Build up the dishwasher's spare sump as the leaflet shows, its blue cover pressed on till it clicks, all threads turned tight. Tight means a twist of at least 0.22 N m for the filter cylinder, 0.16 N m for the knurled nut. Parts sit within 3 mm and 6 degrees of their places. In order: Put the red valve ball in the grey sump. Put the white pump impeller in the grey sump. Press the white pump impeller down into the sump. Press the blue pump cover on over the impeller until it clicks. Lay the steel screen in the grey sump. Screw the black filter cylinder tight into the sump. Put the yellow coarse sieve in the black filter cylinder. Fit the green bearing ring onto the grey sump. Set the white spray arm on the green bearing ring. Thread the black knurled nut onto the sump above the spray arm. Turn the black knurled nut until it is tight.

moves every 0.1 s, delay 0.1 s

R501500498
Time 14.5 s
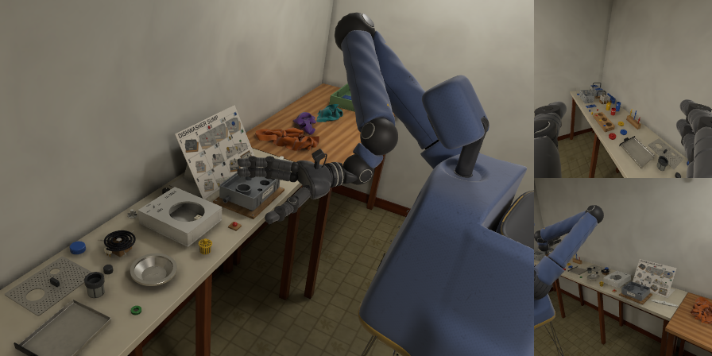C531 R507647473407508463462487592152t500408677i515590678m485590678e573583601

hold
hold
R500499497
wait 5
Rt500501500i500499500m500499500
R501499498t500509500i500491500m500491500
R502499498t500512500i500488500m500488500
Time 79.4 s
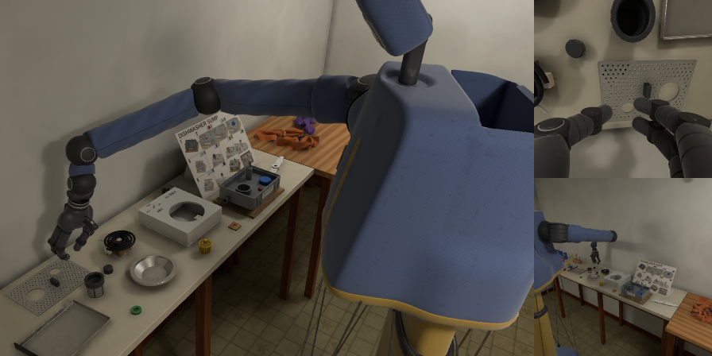C531 R362754535478597499447487416028t500474676i515524678m485524678e462642603

R483506475501497490500
R484508477501498491500
R489512483501498492500
R495520491502498495500
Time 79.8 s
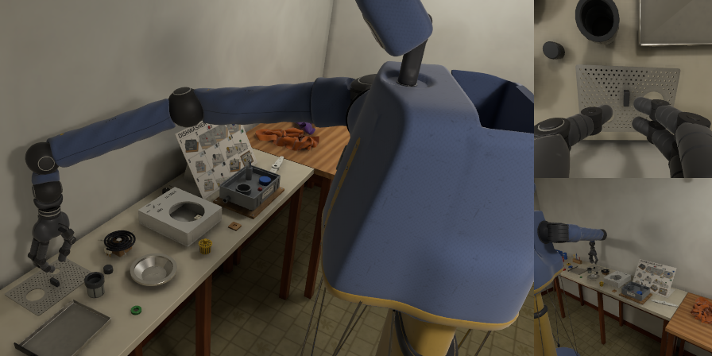C531 R354756524495600499449496414028t500474676i515524678m485524678e451641575

R499517497501499498500
hold
hold
hold
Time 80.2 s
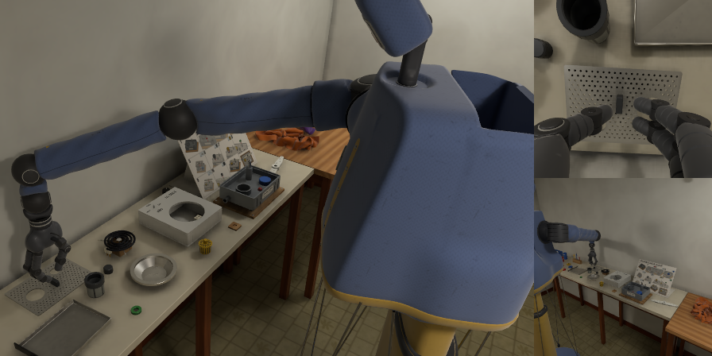C531 R352763522500600499451500413028t500474676i515524678m485524678e448644562

R501505501501500500500
R501513502
R501518503
R501518503
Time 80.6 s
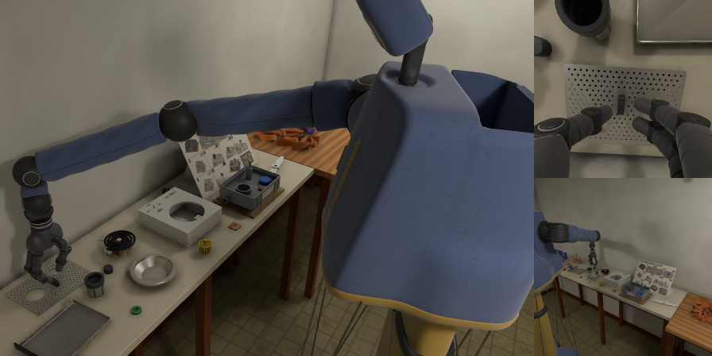C531 R352765522500600500451500413028t500474676i515524678m485524678e448646560

R502516501
R502511500
R502504499
R502500499
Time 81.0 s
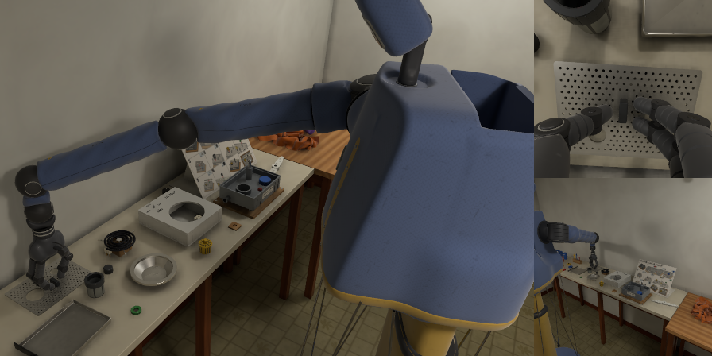C531 R352773524500600500451500413028t500474676i515524678m485524678e449650557

hold
hold
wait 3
R503498499
hold
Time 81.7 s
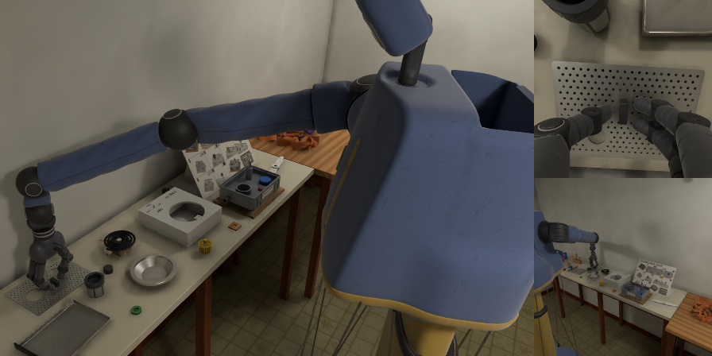C531 R352774524500600500451500413028t500474676i515524678m485524678e449650557

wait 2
Rt500504500i500496500m500495500
hold
Ri500496500m500495500
Rt500504500i500496500m500495500
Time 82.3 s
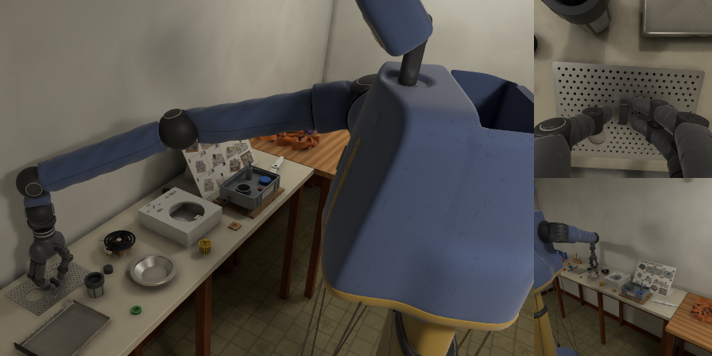C531 R352774524500600500451500413022t500477676i515522678m485521678e449650557

Rt500504500i500496500m500495500
Ri500496500m500495500
Rt500504500i500496500m500495500
Rt500504501i500496501m500499500
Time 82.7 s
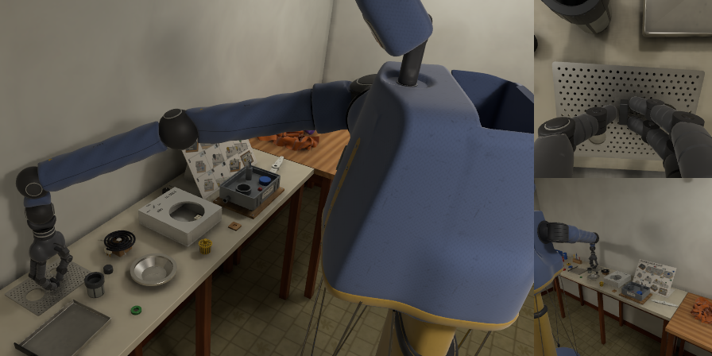C531 R352774524500600500451500413013t500481676i515517678m485516678e449650557

Ri500496500
Rt500498500i500495500m500501500
Rt500512494i500490495m500488495
Rt500526486i500480490m500478490
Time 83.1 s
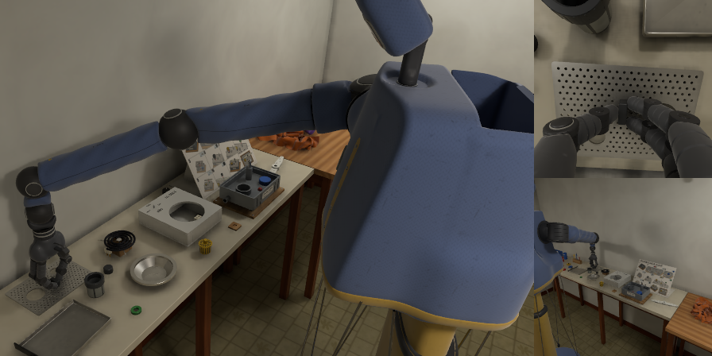C531 R352773524500600500451500413010t500483677i515515679m485516679e449650557

Rt500536479i500474486m500471486
Rm500473487
hold
Rt500533481
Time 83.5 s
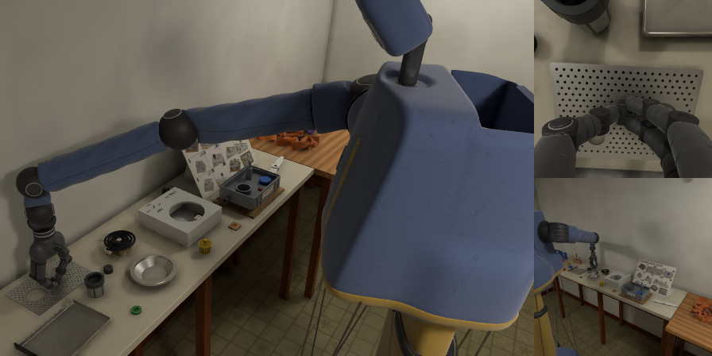C531 R352774524500600500451500413005t500485676i515512677m485513677e449650557

hold
hold
R502488500
R503478500
R505469503500500503500e501485527
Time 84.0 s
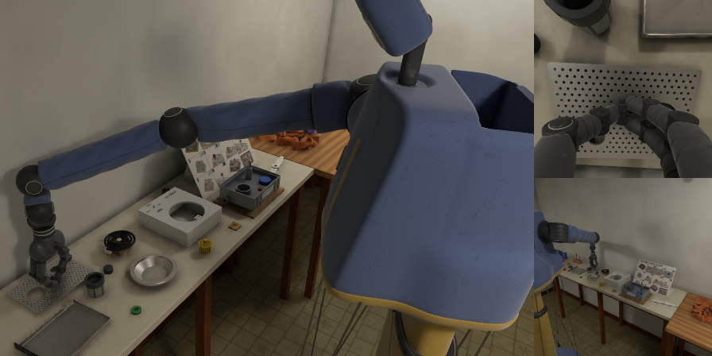C531 R352771524500600500451500413005t500485675i515512677m485513677e449650559

R509466504500500506500e506483545
R511463508500500509500e511484555
R512463508499499512500e515487559
R513464509499500513500e519489558
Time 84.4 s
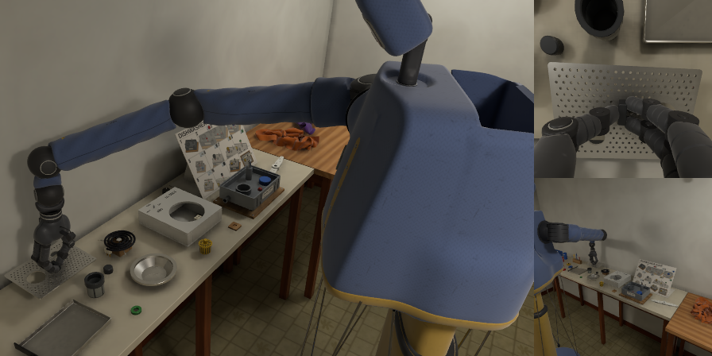C531 R355757526489599501451495413005t500485675i515512677m485513677e452642579

R514463512499500515500e522491557
R517463516499500517500e528490561
R521464521499500519500e532484563
R525468526500500519500e536486561
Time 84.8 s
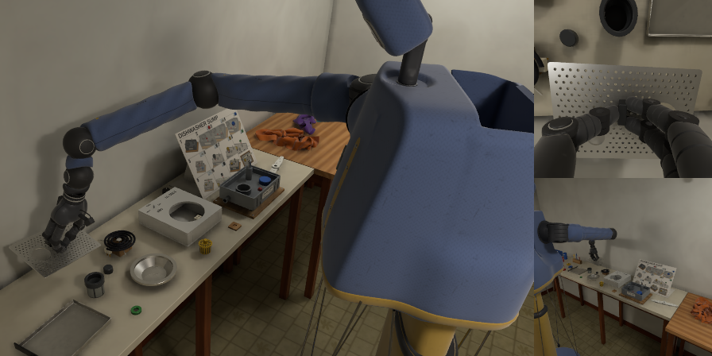C531 R361741533465594500454483413005t500485675i515512677m485513677e463636606

R529473532501500519500e542493560
R533479538503500519500
R535486544504501517500
R536493548505501512500e549500548
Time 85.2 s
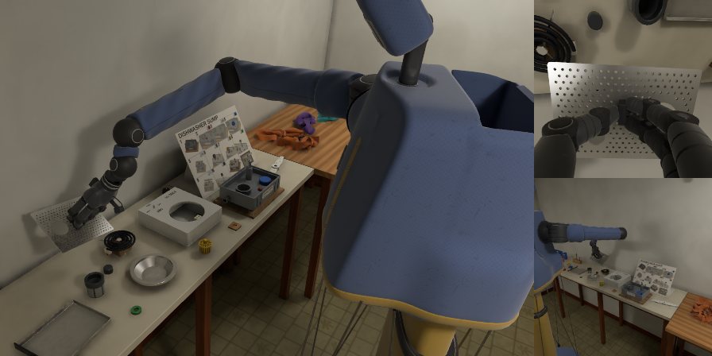C531 R374730548440580504460474412005t500485675i515512677m485513677e481632632

R536497549505501504500
R535498549505502499500
R534499549505502497500e537494529
R535499550505502497500e539491529
